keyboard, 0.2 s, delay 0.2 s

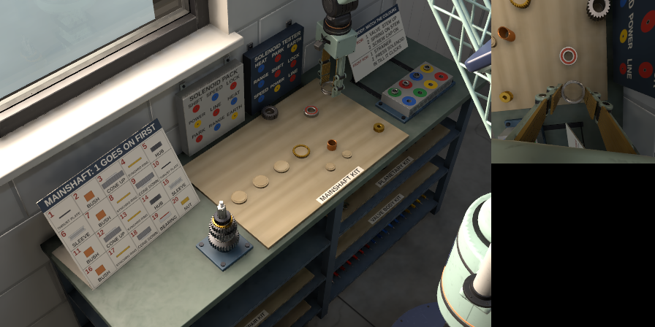R 265 1447 1697, -1 100 1, -49 -1 87, 58. Camera 1531, -1 74 68, 100 2 0

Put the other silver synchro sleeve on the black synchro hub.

> a24 r12 s41 e5 x9
